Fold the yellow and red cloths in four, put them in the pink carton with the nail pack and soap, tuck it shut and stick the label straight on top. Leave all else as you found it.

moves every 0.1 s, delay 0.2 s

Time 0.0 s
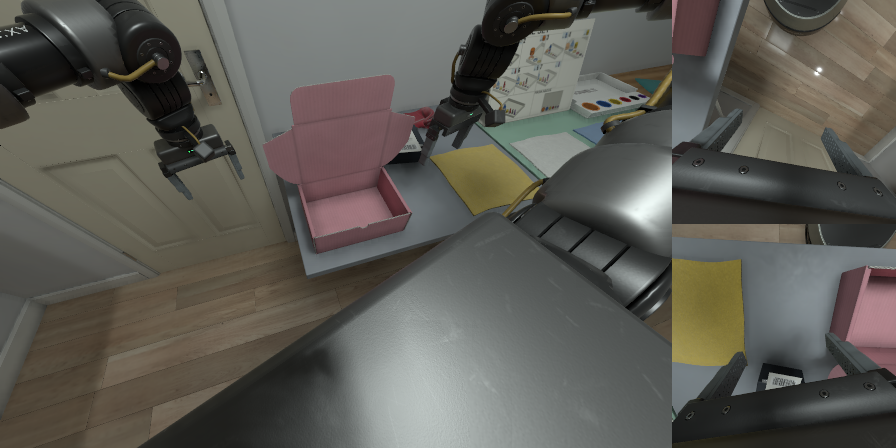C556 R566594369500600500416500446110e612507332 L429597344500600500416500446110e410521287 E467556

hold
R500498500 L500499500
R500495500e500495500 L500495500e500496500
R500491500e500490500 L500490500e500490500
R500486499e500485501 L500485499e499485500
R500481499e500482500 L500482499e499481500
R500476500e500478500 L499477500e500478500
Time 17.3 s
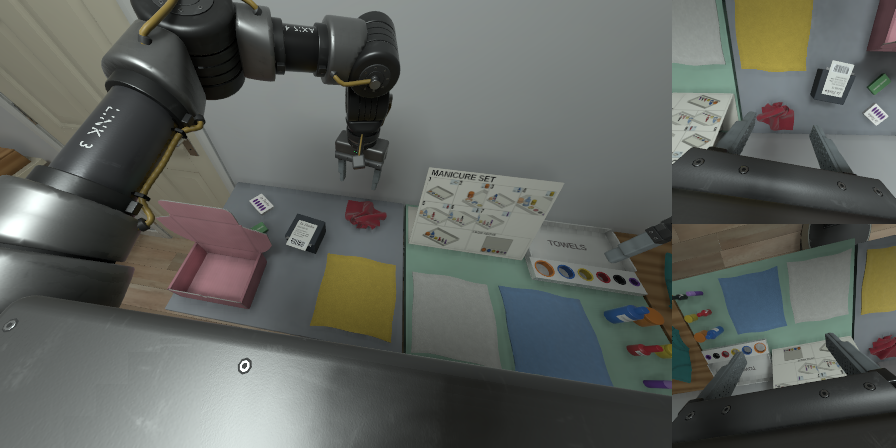C556 R639593293500600500401500514110e649507234 L514611355502600501410501543070e457526336 E508556

L484547470502529498500
L484548470502529498500e485525505
L483548470501529498500e486527504
L482547470501529498500e487531503
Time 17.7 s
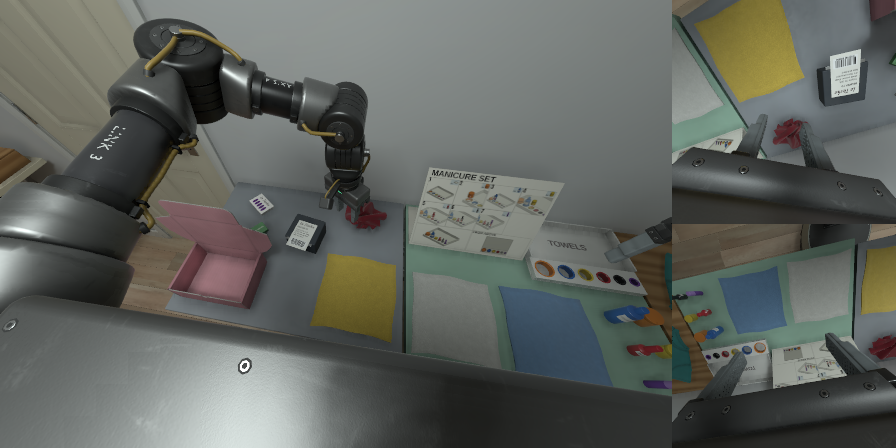C556 R639593293500600500401500514110e649506234 L507630343506600502434502575046e447537341 E508556

L482548470501529497500e487534502
L483547471501528497500
L483548470501529498500
L484546470502529498500
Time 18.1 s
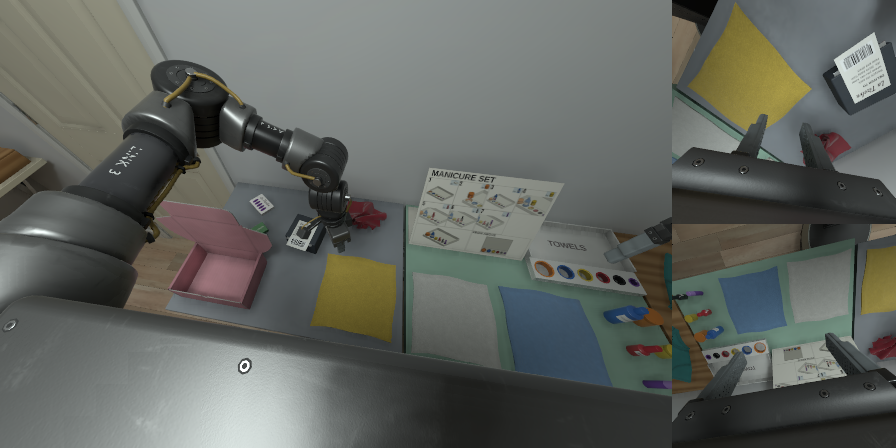C556 R639593293500600500401500514110e650506234 L500649331510599501469502595046e442549342 E508556

L483546470502529497500
L483544472501527498500
L489528482501517499500e495521496
L495512493501507499500e500507498
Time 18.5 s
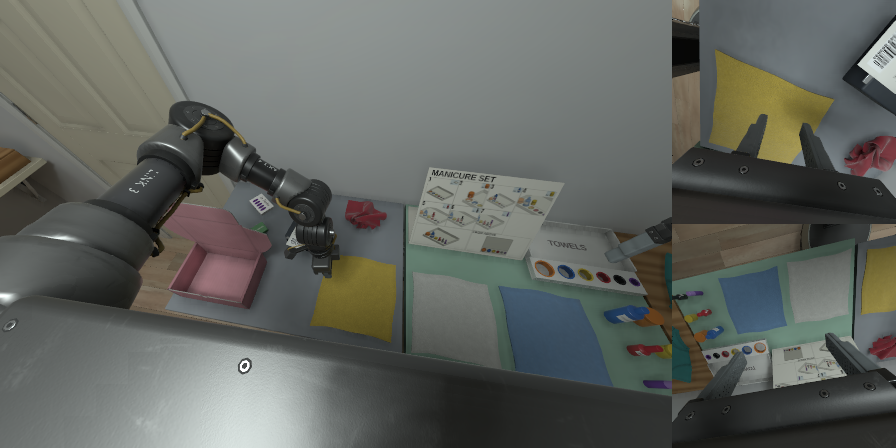C556 R639593293500600500401500514110e649506234 L494668319513599498509501600046e437564341 E508556

Le500499500
hold
hold
L500499500
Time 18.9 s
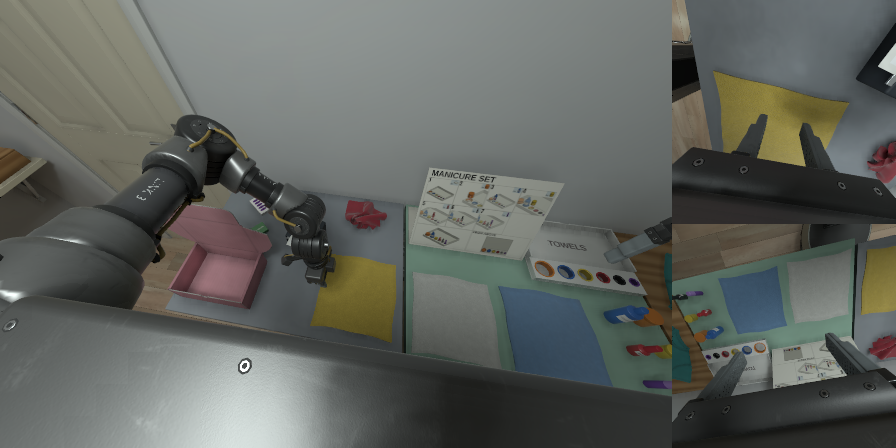C556 R639593293500600500401500514110e650507234 L492674316514599498520500598046e436570340 E508556

hold
R500501499
R502504498500501501500
R504509495501501502500
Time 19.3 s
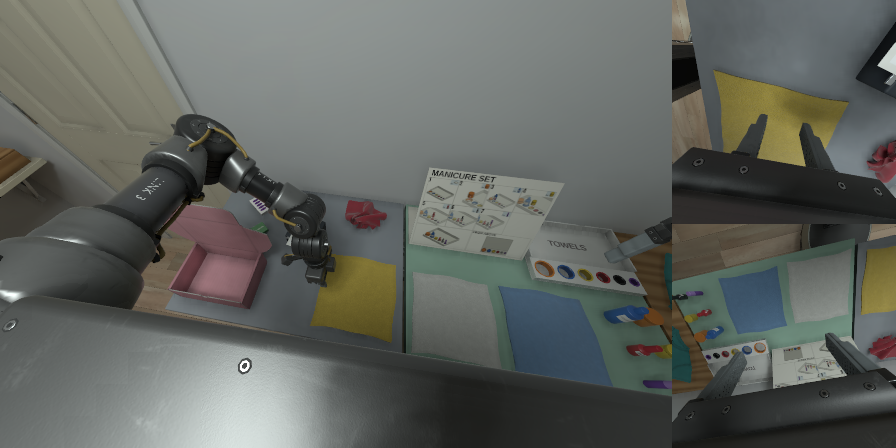C556 R639593293500600500401500514110e650507234 L492673316514599498520500598046e436569340 E508556

R505514493502502503500e507514489
R505519490502502504500e508518487
R505524489502503504500e510524485
R503531488502502506500e512532483
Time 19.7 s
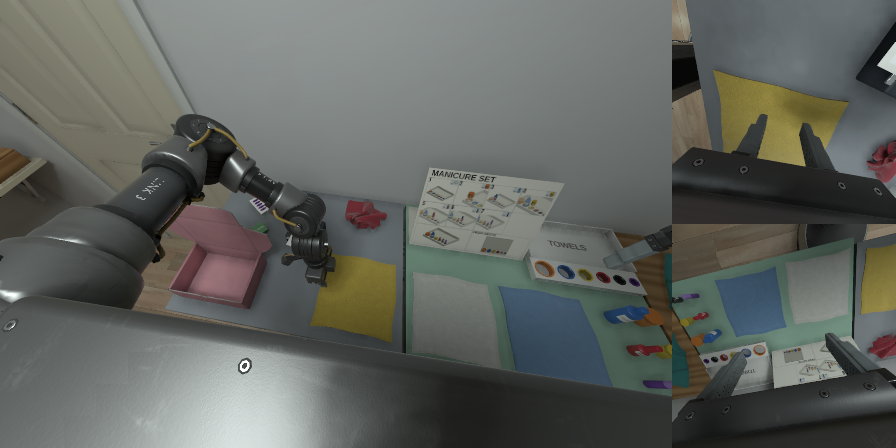C556 R641597291497600502401497516110e651510232 L492673316514599498520500598046e436569340 E508556

R499538488502502507500e512538484
R493544489502501508500e512544485
R486549492503500508500e510550489
R478553495503498509500e509556491
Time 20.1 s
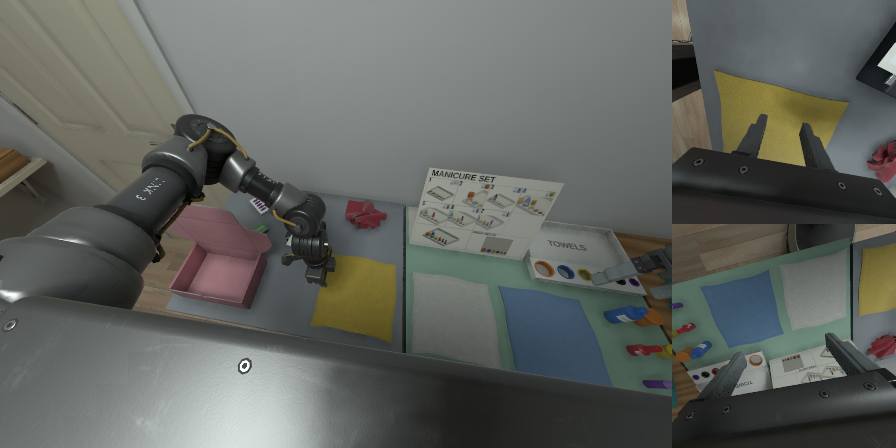C556 R642609286489599504402489519110e656522225 L492673316514599498520500598046e436569340 E508556

R468556499503496510500e506560498
R457557504502493511500
R447557509503491511500e499565516
R439554512503488510500e494563524
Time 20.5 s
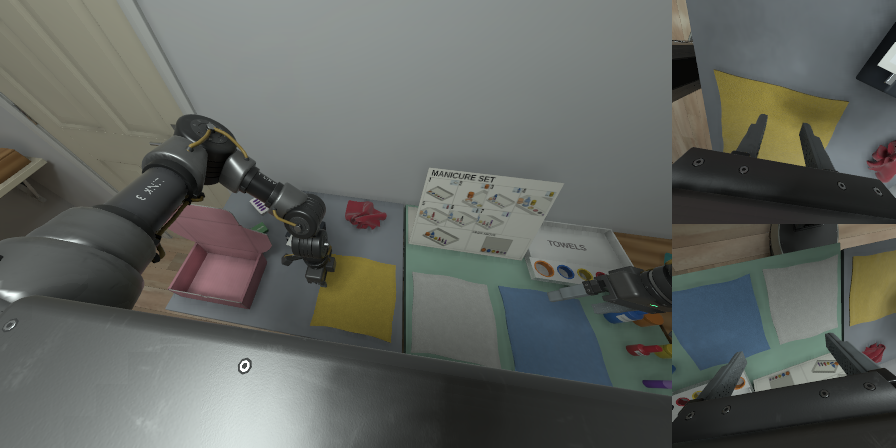C556 R631633284475596507405474514110e659544222 L492673316514599498520500598046e436570340 E508556

R430549516504485509500e490559533
R424543518504483508500e485555542
R418537518505480507500e480552549
R419529517506477505500e476543555
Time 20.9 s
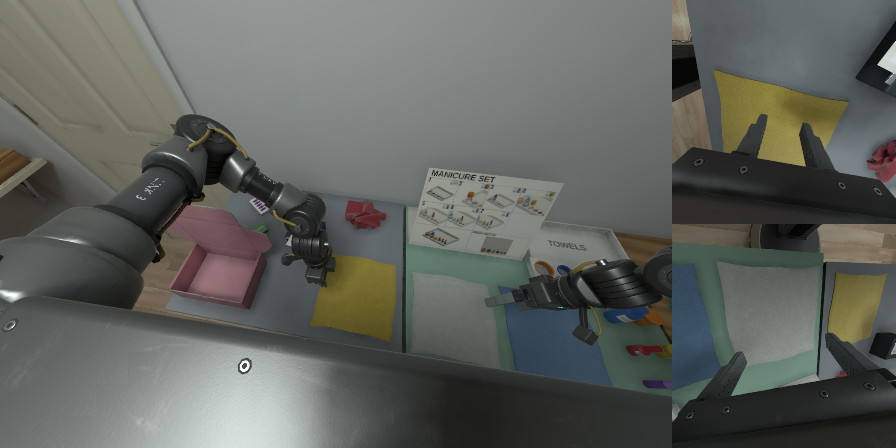C556 R605654290460592505408460496110e657570231 L492673316514599498520500598046e436569340 E508556

R421524515506475503500e472535560
R424519513507474501500e468526564
R430514510508473498500e465517565
R440511508509473496500e464508562
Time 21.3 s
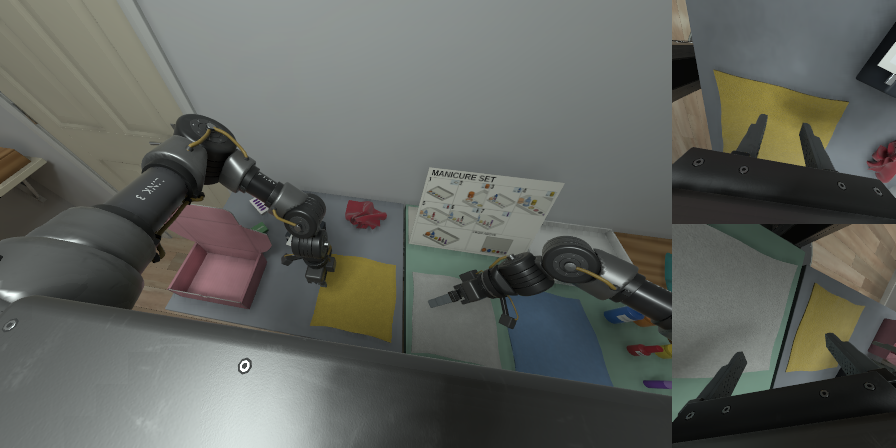C556 R573666296454589498418456464110e648588253 L492673316514599498520500598046e436569340 E508556

R448509506510473495500e462500561
R459507505510474494500e462493557
R469506505510475492500e463488552
R477505506510476491500e463485547
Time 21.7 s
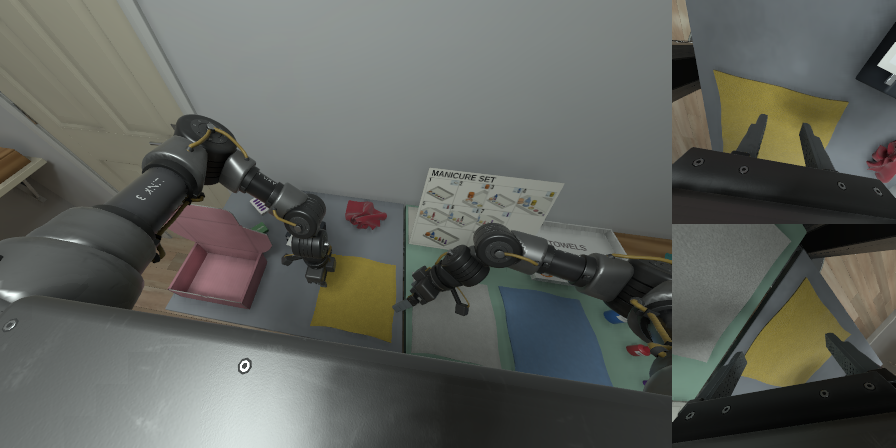C556 R550671299461592493436467431110e633593278 L492673316514599498520500598046e436569340 E508556

R484504506510478491500e465482541
R489503507509480491500e467481536
R494502508508483492500e471482529
R498501508508486493500e476482523
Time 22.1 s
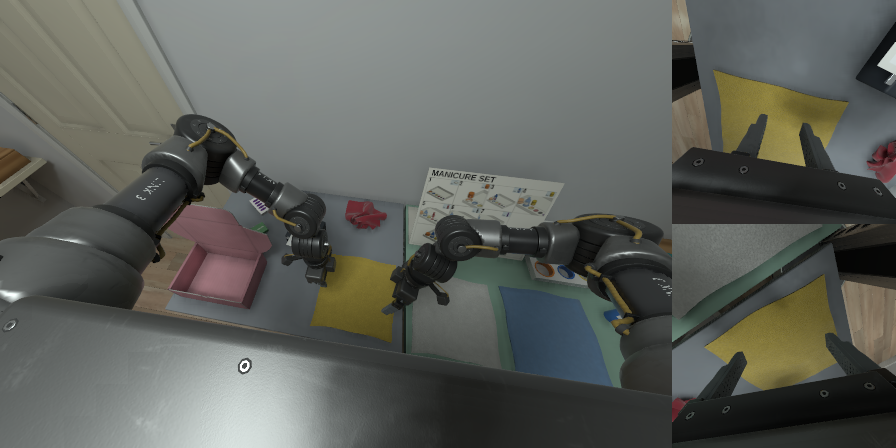C556 R541673302472596495457483412110e619587297 L492673316514599498520500598046e436569340 E508556

R501501507507489493500e480485518
R502500506505492495500e484488513
R501500505503494496500
hold
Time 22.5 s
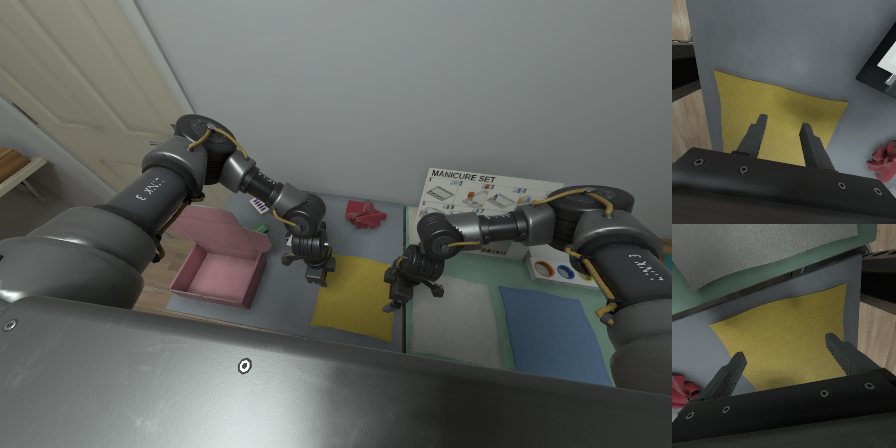C556 R540673305484599501476498403110e608580307 L492673316514599498520500598046e436570340 E508556

hold
hold
R502517498500499500460 L501517499
R503534497500499500460 L502534497
